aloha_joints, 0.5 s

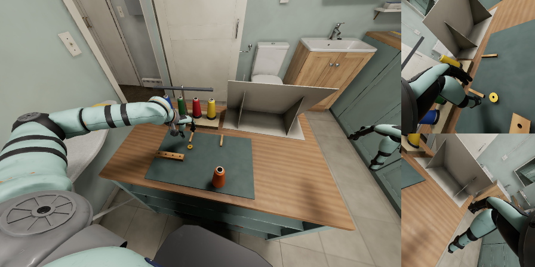R joints 102 95 -92 123 -120 60 -147, 488 -291 233, 0 0 -100, 99 15 0, 81, tips 13 -10 103, 18 89 104, 3 90 105. L joints 53 78 -52 119 76 -62 55, 490 250 114, 0 0 -100, -92 38 0, 40, tips 12 -13 105, 20 -65 106, 6 -66 105. Torso joints 234. Base. Camera 142 31 557, 61 27 -74, 36 -93 -5
[0.922, 1.369, -0.906, 2.081, 1.334, -1.076, 0.955, 0.50, 0.012, -0.013, 0.105, 0.020, -0.065, 0.106, 0.006, -0.066, 0.105, 1.774, 1.660, -1.597, 2.145, -2.103, 1.054, -2.557, 1.00, 0.013, -0.010, 0.103, 0.018, 0.089, 0.104, 0.003, 0.090, 0.105, 0.234, 0.000, 0.000, 0.000]

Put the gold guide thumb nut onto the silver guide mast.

[0.791, 1.275, -0.943, 2.024, 1.135, -0.964, 0.912, 0.49, 0.012, -0.013, 0.105, 0.020, -0.065, 0.106, 0.006, -0.066, 0.105, 1.774, 1.660, -1.597, 2.146, -2.104, 1.054, -2.557, 1.00, 0.013, -0.010, 0.103, 0.018, 0.089, 0.104, 0.003, 0.090, 0.105, 0.234, 0.000, 0.000, 0.000]
